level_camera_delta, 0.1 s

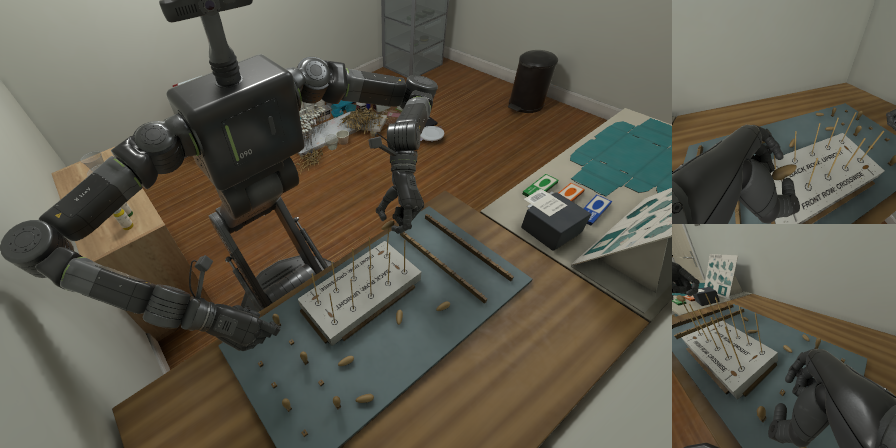R -235 776 450, 32 82 48, 84 0 -55, 19, tips 16 23 106, 17 70 107, 6 44 74, -10 40 66, -21 39 59. L 56 711 652, -50 81 -30, -52 0 85, 17, tips 17 -24 107, 18 -68 108, 6 -43 70, -10 -40 61, -22 -40 56. Base. Camera 878, -7 72 69, 100 10 0

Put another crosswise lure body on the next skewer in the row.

R500500500500500500501t500500500i499500500m500500500r500500500l500500500 L502486498500500500503t500501499i500497500m500500503r500501502l500500502 B500500500
